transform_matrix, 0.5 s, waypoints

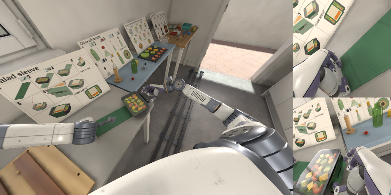R 503 -185 824, -17 82 -55, 98 21 0, 43, tips 15 7 119, 15 86 120, 6 44 74, -10 40 66, -22 39 60. L 430 158 777, 0 19 -98, -98 -20 -4, 16, tips 17 -24 107, 18 -67 108, 7 -44 66, -10 -40 59, -21 -40 53. Base. Camera 120 -31 1304, 60 -26 -76, -40 -92 0
right matrix: -0.117 0.978 -0.175 0.503 0.534 0.210 0.819 -0.185 0.838 0.002 -0.546 0.824; gripper: 0.043; thumb: 0.015 0.007 0.119; index: 0.015 0.086 0.120; middle: 0.006 0.044 0.074; ring: -0.010 0.040 0.066; little: -0.022 0.039 0.060
left matrix: 0.203 -0.979 -0.003 0.430 -0.960 -0.200 0.194 0.158 -0.191 -0.036 -0.981 0.777; gripper: 0.016; thumb: 0.017 -0.024 0.107; index: 0.018 -0.067 0.108; middle: 0.007 -0.044 0.066; ring: -0.010 -0.040 0.059; little: -0.021 -0.040 0.053
base: 0.000 0.000 0.000

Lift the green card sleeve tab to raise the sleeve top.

right matrix: -0.115 0.978 -0.174 0.504 0.534 0.209 0.819 -0.184 0.838 0.001 -0.546 0.824; gripper: 0.042; thumb: 0.015 0.008 0.119; little: -0.021 0.039 0.060
left matrix: 0.205 -0.979 -0.011 0.431 -0.956 -0.203 0.211 0.158 -0.209 -0.033 -0.977 0.786; gripper: 0.001; thumb: 0.017 -0.027 0.106; index: 0.018 -0.062 0.106; middle: 0.007 -0.045 0.064; ring: -0.010 -0.041 0.058; little: -0.021 -0.040 0.052
